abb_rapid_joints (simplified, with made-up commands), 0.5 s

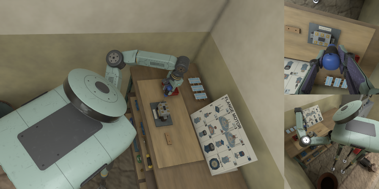R joints -51 114 66 102 60 107 137, 646 -52 249, 0 0 -100, 31 95 0, 31. Torso joints 600. Base. Camera -134 -335 1341, 48 27 -83, 71 -67 19
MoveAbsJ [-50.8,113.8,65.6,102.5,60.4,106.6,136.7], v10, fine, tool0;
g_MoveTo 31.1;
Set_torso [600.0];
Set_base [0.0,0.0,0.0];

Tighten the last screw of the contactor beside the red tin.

MoveAbsJ [-51.9,117.3,68.3,101.7,58.0,103.1,71.8], v30, fine, tool0;
g_MoveTo 21.9;
Set_base [0.0,-0.1,0.0];
